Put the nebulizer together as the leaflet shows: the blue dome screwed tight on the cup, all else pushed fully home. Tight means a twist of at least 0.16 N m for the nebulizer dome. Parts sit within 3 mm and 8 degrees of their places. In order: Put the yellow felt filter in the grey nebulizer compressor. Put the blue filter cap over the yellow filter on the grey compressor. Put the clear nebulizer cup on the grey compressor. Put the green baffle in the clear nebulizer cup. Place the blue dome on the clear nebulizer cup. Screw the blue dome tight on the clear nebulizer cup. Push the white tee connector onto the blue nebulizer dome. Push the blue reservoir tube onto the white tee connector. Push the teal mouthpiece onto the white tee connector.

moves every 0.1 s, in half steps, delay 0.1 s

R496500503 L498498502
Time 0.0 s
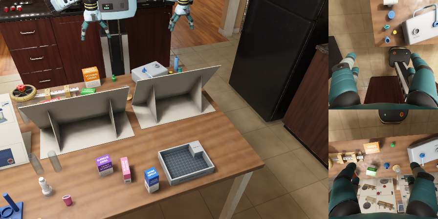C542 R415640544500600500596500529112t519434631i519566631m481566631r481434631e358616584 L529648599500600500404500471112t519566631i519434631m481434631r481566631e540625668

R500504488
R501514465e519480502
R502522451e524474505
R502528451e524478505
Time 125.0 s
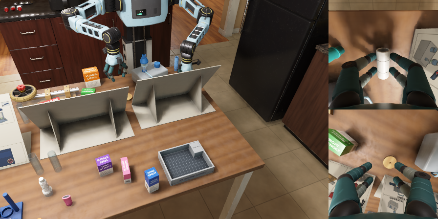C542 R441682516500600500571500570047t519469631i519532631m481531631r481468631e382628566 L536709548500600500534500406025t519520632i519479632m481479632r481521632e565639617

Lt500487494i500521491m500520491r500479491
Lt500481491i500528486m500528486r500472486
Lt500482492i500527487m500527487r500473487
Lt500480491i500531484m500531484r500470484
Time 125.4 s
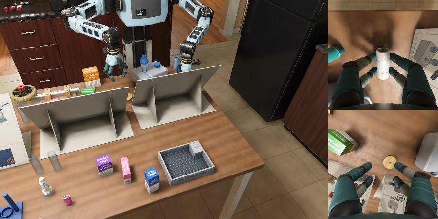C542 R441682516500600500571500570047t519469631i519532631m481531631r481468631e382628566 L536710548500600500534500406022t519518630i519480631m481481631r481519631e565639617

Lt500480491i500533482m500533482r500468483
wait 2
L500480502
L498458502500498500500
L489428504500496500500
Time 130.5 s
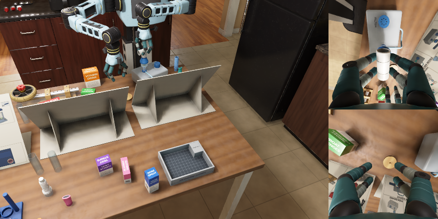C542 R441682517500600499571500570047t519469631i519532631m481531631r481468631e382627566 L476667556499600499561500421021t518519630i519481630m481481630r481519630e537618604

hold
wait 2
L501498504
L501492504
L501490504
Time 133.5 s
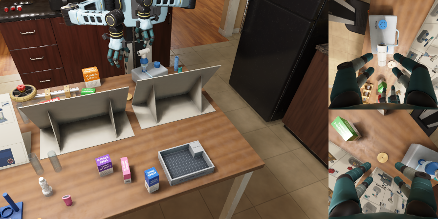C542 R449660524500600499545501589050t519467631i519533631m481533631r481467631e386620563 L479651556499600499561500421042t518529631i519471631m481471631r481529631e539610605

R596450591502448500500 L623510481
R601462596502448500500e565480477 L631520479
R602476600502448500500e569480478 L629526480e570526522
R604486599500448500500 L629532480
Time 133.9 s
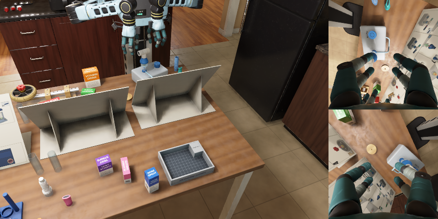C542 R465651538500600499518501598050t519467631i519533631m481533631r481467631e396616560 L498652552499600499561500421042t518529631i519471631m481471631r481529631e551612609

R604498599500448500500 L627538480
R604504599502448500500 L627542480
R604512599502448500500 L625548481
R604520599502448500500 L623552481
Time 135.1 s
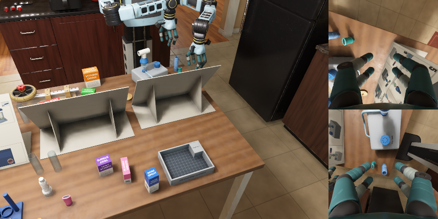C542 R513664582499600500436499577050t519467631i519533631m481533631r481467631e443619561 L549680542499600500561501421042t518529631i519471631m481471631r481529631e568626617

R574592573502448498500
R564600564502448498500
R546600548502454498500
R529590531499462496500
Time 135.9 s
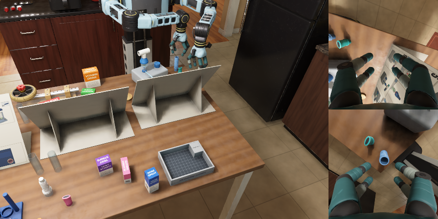C542 R528688596500600500410500544050t519467631i519533631m481533631r481467631e457629569 L550682542499600500561500421042t518529631i519471631m481471631r481529631e568627617

hold
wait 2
R496500501
R494500499 L494498501
hold
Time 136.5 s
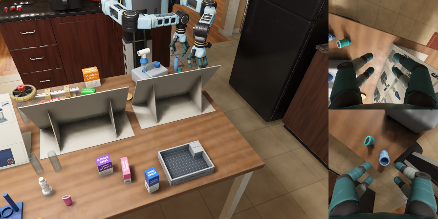C542 R528688596500600500410500544050t519467631i519533631m481533631r481467631e457629568 L550682542499600500561500421042t518529631i519471631m481471631r481529631e568627617

hold
hold
hold
R496512501t500504500i500496500m500496500r500504500
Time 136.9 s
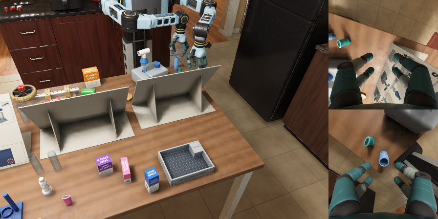C542 R528688596500600500410500544050t519467631i519533631m481533631r481467631e457629568 L550682542499600500561500421042t518529631i519471631m481471631r481529631e568627617

R496528501t500506500i500491499m500491499r500509499
R496546501t500504500i500497500m500497500r500503500
R496558501t500507499i500489498m500489498r500512498
R495566503t499500500i500502500m500501500r500498500
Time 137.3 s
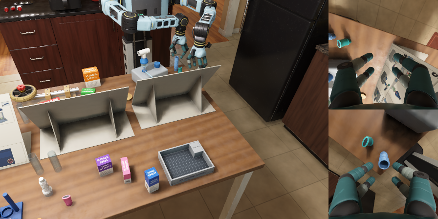C542 R528694596500600500410500544038t519472631i519527630m481527630r481474631e457632569 L550682542499600500561500421042t518529631i519471631m481471631r481529631e568627617

R495566503
R494558501t500497501i500505501m500505501
R496546501
R496528501
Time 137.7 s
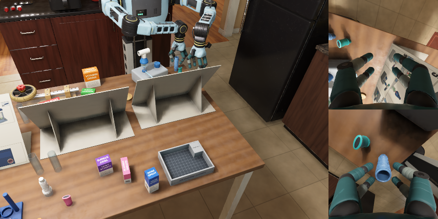C542 R527704596500600500410500544041t519471631i519529631m481528631r481471631e457637569 L550682542499600500561500421042t518529631i519471631m481471631r481529631e568627617

hold
R496504501498498500500
hold
hold
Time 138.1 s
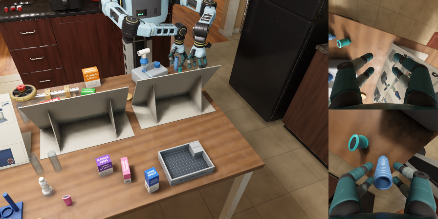C542 R527706596500600500410500543042t519471631i519529631m481529631r481471631e457637570 L550682542499600500561500421042t518529631i519471631m481471631r481529631e568627617

hold
Rt500505500i500495500m500495500r500505500
hold
Rt500506500i500495500m500495500
Rt500506500i500495500m500495500r500505500
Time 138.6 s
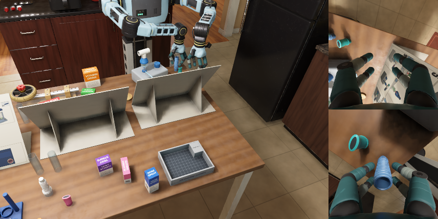C542 R527706596499600499410500543033t519476631i519525631m481525631r481475631e457637570 L550682542499600500561500421042t518529631i519471631m481471631r481529631e568627617

Rt500506500i500495500m500495500r500504500
Rt500506500i500495500m500495500r500504500
Rt500506500i500495500m500495500r500504500
Rt500501500i500500501m500495500r500504500
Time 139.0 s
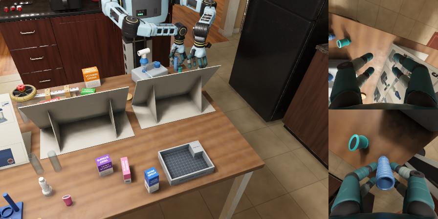C542 R527706596500600499410500543022t519482632i519521631m481519631r481480631e457637570 L550682542499600500561500421042t518529631i519471631m481471631r481529631e568627617

Rm500495500r500504500
Ri500500499m500495500r500504500
Rm500495500r500504500
Rm500495500r500504500
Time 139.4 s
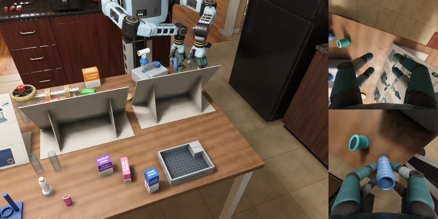C542 R527706596499600499410500543024t519482632i519522631m481513631r481484631e457637570 L550682542499600500561500421042t518529631i519471631m481471631r481529631e568627617

Rm500495500r500504500
Rm500495500r500504500
Rm500495500r500504500
Rm500495500r500499500
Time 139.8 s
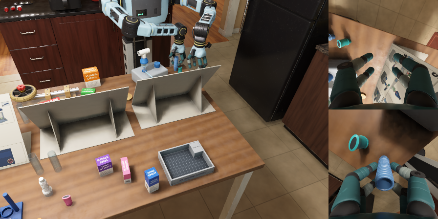C542 R527706596500600500410500543024t519482632i519522631m481508631r481489631e457637570 L550682542499600500561500421042t518529631i519471631m481471631r481529631e568627617

Rt500505498i500495499m500496498r500504498
Rt500511496i500485495m500488493r500513494
Rt500516493i500476491m500481488r500522489
Rt500516493i500474489m500480488r500522488
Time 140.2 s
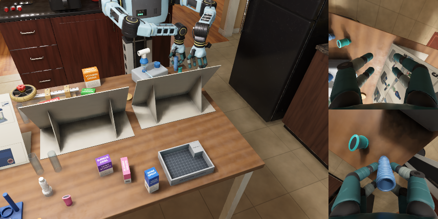C542 R527706596500600500410500543019t519485630i519520631m481503629r481492629e457637570 L550682542499600500561500421042t518529631i519471631m481471631r481529631e568627617

hold
hold
R498480502 Lt500504500i500496500m500496500r500504500
R498458500
R494432489
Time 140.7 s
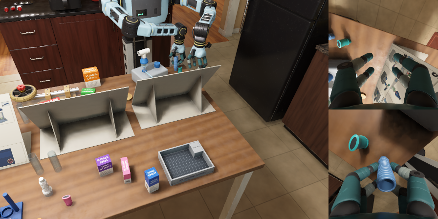C542 R527705596500600499410500543019t519485630i519520631m481503629r481493629e457636569 L550682542499600500561500421045t518531631i519469631m481470631r481530631e568627617

R486414472
R475402450
R466396432
R457396417
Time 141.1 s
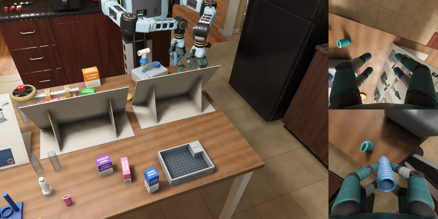C542 R525691591500600499410500543019t519485630i519520631m481503629r481493629e452629565 L550682542499600500561500421049t518533631i519467631m481467631r481533631e568627617

R451400410 L493500506
R444404407 L480504524
R438408407 L465508548500502498500
R432412408 L448514574500504498500
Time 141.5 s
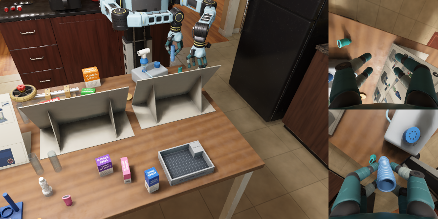C542 R518676577500600500410500543018t519485630i519520631m481503629r481493629e441622560 L548683544499600499561500421049t518533631i519467631m481467631r481533631e570627619

R426416409 L433522593502506500500
R420420410 L426530605502506502500
R413424412 L422536608502506502500
R407430413 L424544605502506502500
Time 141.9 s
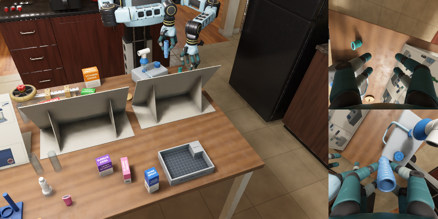C542 R506662562500600500410500543018t519485630i519520631m481503629r481493629e428617557 L538686558500600499559499419050t518533631i519467631m481467631r481533631e577629626

R399436416 L430552598502506502500
R392444420 L446554576502506500500
R385452426e405480505 L463550550
R378466431e398476513 L481532526
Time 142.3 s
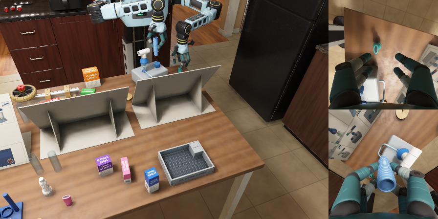C542 R490652548500600500410501543018t519485630i519520631m481503629r481493629e414614556 L528694572501600499556499417050t518533631i519467631m481467631r481533631e579633629

R373480436e397486517 L492518512
R372504444t500514495i500474488e398504521
R376530454e401522524
R391566465e410532527
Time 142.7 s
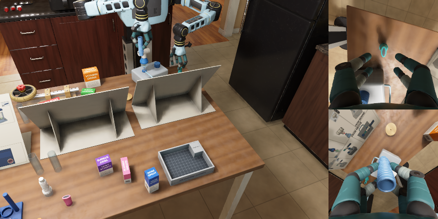C542 R470649538500600500410501543019t519485630i519520630m481503629r481493629e397613560 L527698574501600500556499417050t518533631i519467631m481467631r481533631e579634629

R411592475
R442600485
R468592494 L500498502
R485562499
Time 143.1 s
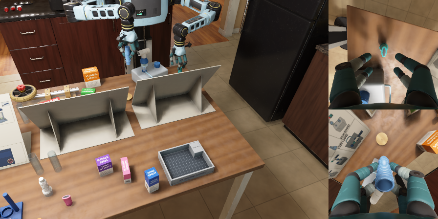C542 R457663534500600500410500543019t519484631i519519630m481503629r481493629e386619563 L526698574501600500555499417050t518533631i519467631m481467631r481533631e579635629

R496532503
hold
R501502504
hold
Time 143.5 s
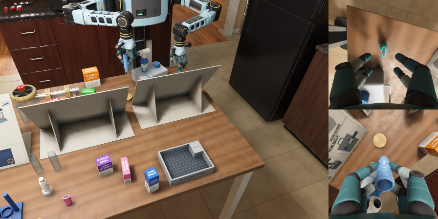C542 R456669533500600500410500543019t519484631i519519630m481503629r481493629e386621564 L526698574501600500555499417050t518533631i519467631m481467631r481533631e579634629

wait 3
R503498504 L503500504
hold
hold
R501498504
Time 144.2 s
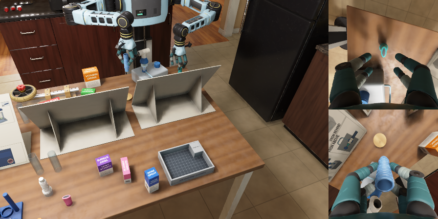C542 R456669534500600500410500543019t519484631i519519630m481503629r481493629e386621563 L527698574501600500556499417050t518533631i519467631m481467631r481533631e579635629

hold
hold
L500516502500504502500t500489500i500511500m500511500r500489500
L500532502500506502500t500494500i500509499m500509499r500491499
L500544502500508502500t500497500i500503500m500504500r500496500
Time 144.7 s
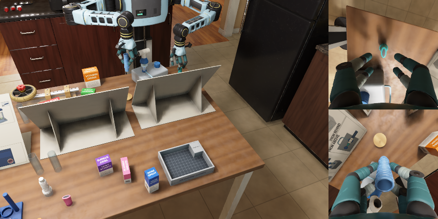C542 R456669534500600500410500543019t519484631i519519630m481503629r481493629e386621563 L527700574500600500554500416037t518526631i519473631m481474631r481526631e579635629

L498546502500508502500t500496500i500504500m500504500r500496500
L498534502t500493499i500510499m500510498r500490498
L500520502498504500500t500484495i500523492m500523492r500477492
L500506502t500497499i500504499m500505499r500495499
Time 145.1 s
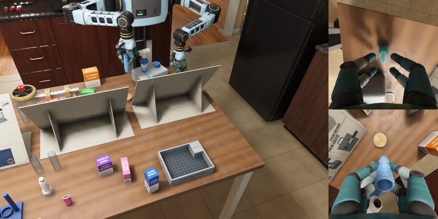C542 R456669534500600500410500543019t519484631i519519630m481503629r481493629e386621563 L527706574499600500551501414019t518519629i519483629m481484629r481516629e578638629

Lt500503502i500495502m500494502r500506502
Lt500507503i500489504r500511504
hold
Lt500496500i500503501m500503501r500497501
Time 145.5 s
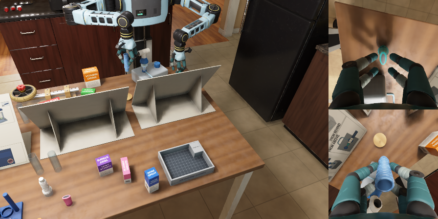C542 R456669534500600500410500543019t519484631i519519630m481503629r481493629e386621563 L527706574499600500551500414027t518522631i519479631m481479631r481521631e578638630

Li500504500m500504500r500496500
Lt500495500i500505500m500505500r500495500
Lt500495500i500505500m500505500r500495500
Lt500495500i500505500r500495500
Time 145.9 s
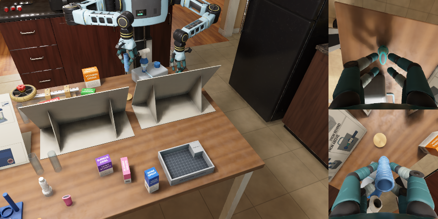C542 R456669534500600500410500543019t519484631i519519630m481503629r481493629e386621563 L527706574499600500551500414017t518516631i519483631m481484631r481516631e578638630

Lt500495500i500505500m500505500r500495500
Lt500495500i500505500m500505500r500495500
Lt501500500i500501500m500505500r500495500
Lm500505500r500495500
